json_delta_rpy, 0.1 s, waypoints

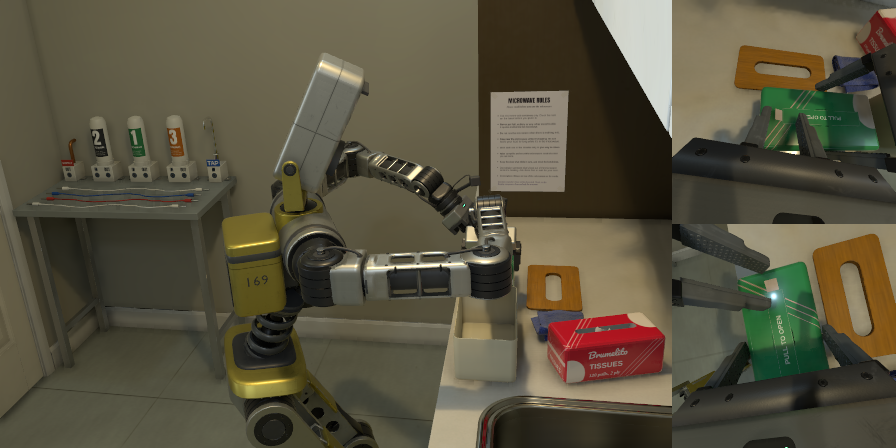R 486 42 89, 21 45 -87, 91 -42 0, 102. L 505 114 112, 59 -39 -71, -56 -83 0, 36. Base. Camera -122 -1470 881, 15 91 -38, 98 -19 -8

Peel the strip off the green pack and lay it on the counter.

{"right": {"position": {"x": -0.3, "y": 0.1, "z": -0.6}, "rotation": {"roll": 0.0, "pitch": 0.1, "yaw": -0.1}, "grip": 0.88}, "left": {"position": {"x": 7.8, "y": -5.1, "z": -9.4}, "rotation": {"roll": -0.7, "pitch": -0.6, "yaw": -0.1}}, "base": {"forward": 0.4, "left": 0.0, "turn_left": 0.0}}
